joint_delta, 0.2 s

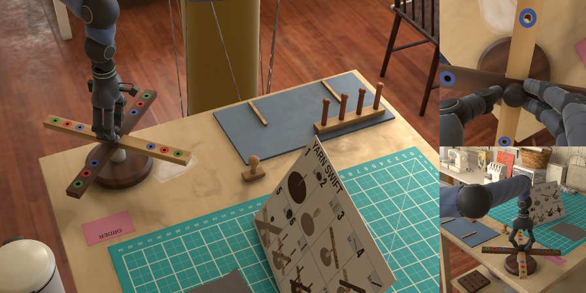R joints 110 51 -114 93 -81 11 155, 805 -432 1038, 1 -1 -100, 91 -41 1, 28, tips 0 -26 176, 15 25 178, -15 25 178. Torso joints 739. Base. Camera 2104 -316 2163, -72 9 -69, 15 99 -2

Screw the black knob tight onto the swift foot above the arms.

R508499485501511505306504t500498500i500502500m500501500 T502
